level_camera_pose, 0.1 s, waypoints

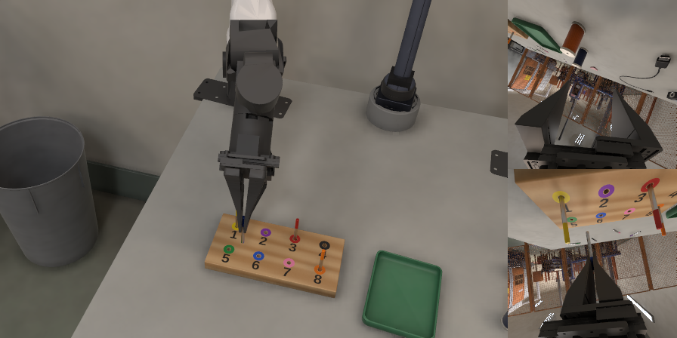R 3 602 489, -9 59 -80, 99 1 -11, 4. L 505 584 465, -54 54 -64, 83 22 -51, 75. Camera 1539, 2 71 71, 100 -3 0
R501650372491559420599501489004 L626646366446554436583522449075

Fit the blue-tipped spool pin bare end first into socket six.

R506652371503559419600500504000
